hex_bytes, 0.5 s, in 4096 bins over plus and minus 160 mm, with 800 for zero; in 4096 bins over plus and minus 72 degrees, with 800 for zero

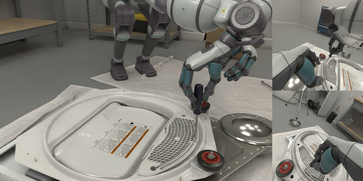R 191 325 685, 1 100 -1, -100 1 9, 14, tips 21 40 153, 33 76 154, 8 73 154. L 332 317 875, -69 70 -17, -24 0 97, 46, tips 21 -25 153, 34 -91 155, 9 -92 154. Camera 600, 0 41 91, 100 0 0

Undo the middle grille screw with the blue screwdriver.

7EB7FB859800800800FF58008008008008008008008008008018018018008008009B1800800800800800800800800800
